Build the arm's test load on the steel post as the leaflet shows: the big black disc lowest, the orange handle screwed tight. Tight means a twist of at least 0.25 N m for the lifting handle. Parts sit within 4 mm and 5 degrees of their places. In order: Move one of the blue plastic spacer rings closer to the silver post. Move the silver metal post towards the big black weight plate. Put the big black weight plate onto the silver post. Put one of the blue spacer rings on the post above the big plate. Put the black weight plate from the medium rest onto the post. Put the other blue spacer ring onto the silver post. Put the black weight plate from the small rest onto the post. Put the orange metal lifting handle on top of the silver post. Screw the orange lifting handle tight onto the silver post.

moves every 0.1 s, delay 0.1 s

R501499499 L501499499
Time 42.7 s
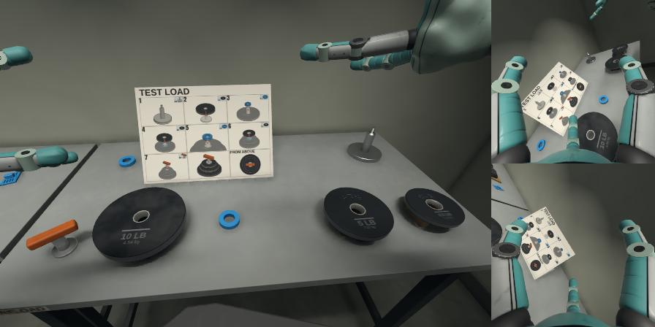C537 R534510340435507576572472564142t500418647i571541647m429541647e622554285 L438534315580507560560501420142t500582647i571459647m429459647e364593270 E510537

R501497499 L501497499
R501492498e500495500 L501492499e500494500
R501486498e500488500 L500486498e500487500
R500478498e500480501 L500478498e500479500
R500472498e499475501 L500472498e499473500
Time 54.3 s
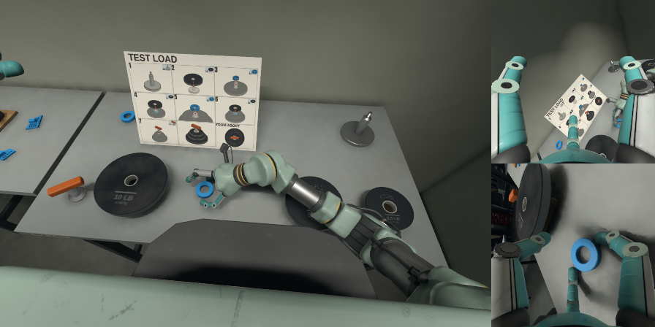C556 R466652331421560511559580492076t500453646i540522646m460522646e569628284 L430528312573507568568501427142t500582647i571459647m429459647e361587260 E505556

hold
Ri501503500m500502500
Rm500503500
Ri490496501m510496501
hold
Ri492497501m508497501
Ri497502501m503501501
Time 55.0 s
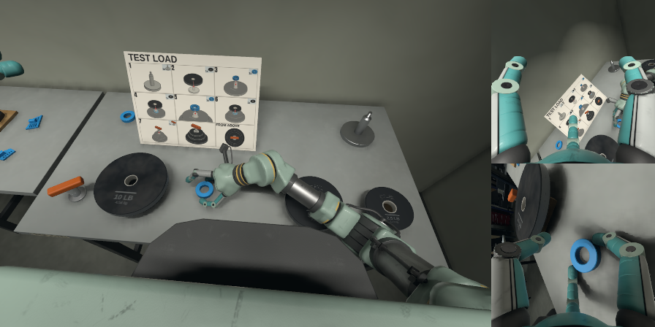C556 R466653331421560511560580492068t500453646i535519647m465519647e568628284 L430528312573507568568501427142t500582647i571459647m429459647e361587260 E505556

hold
hold
Ri498502500
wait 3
R501496499
R502492500
R508488502e504497503
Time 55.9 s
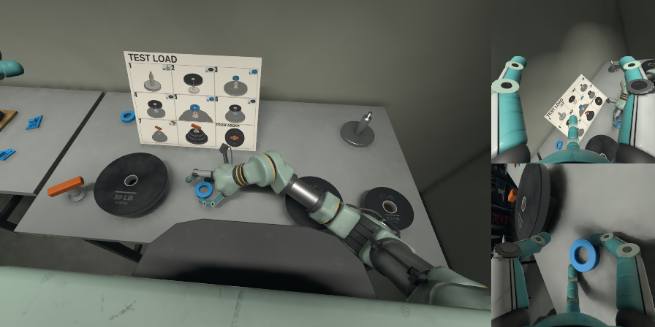C556 R466653331421560510560580492068t500453646i535520648m465520648e569628284 L430528312573507568568501427142t500582647i571459647m429459647e361587260 E505556

R516484506i496499500m504499500e510494505
R529484512i494497500m505498500e520491505
R541484517i493497500m507498500e529487507
R552486522i493497500m507498500e535484506
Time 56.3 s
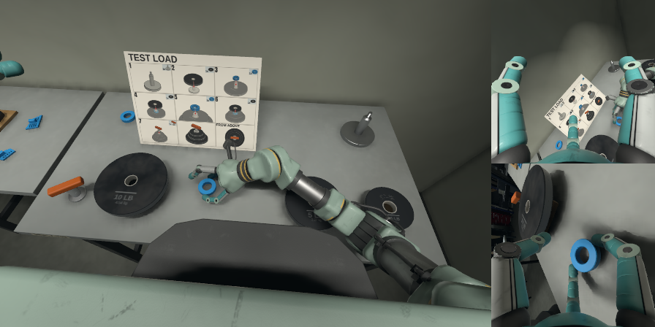C556 R471649334421560511560580492068t500453646i534520649m466520649e574626285 L430528312573507568568501427142t500582647i571459647m429459647e362587259 E505556

R559486526e539482505
R562487527
R563488528
R562488528
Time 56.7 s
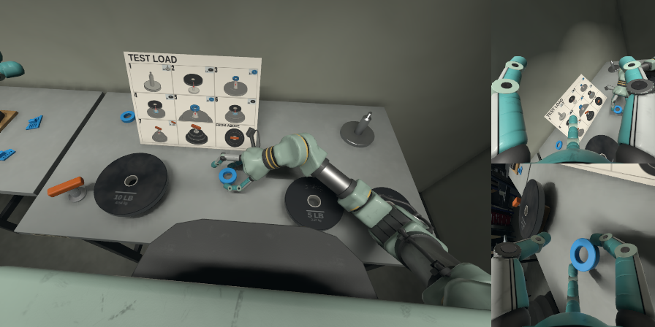C556 R490645342421560511560580492067t500453646i534519649m466519649e587620286 L430528312573507568568501427142t500582647i571459647m429459647e361587259 E505556

R562489529
R561490531
R559493534
R554499539
